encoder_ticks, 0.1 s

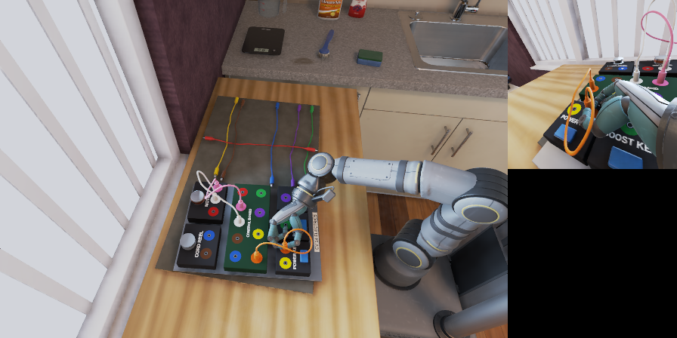R joints 38 -10 19 123 71 70 -38, 408 91 947, -16 81 -56, 98 17 -3, 0, tips 21 31 90, 15 49 93, 6 37 52. Torso joints 356. Base. Camera 440 381 1623, 9 -61 -79, -99 -14 -1
2475,1932,2259,3453,2853,2842,1621,0,21,31,90,15,49,93,6,37,52,356,0,0,2048

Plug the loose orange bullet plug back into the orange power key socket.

2474,1934,2260,3448,2850,2842,1628,1,21,30,90,15,51,93,6,37,52,356,0,0,2048
